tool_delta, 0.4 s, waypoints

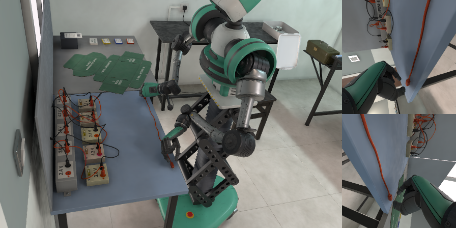R -30 939 1474, -23 60 76, -96 -1 -29, 9, tips 15 29 124, 15 65 125, 7 43 74, -10 40 66, -21 39 60. L 119 938 981, 23 61 -76, 96 0 29, 9, tips 15 -30 124, 15 -65 125, 6 -43 74, -10 -40 66, -22 -39 59. Base. Camera 972, 7 58 81, 99 -12 0

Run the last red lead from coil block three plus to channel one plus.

R503500502500500500499t500500500i500500500m500500500r500500500l500500500 L503499502500500500499t500500500i500500500m500500499r500500499l500500500 B500500500
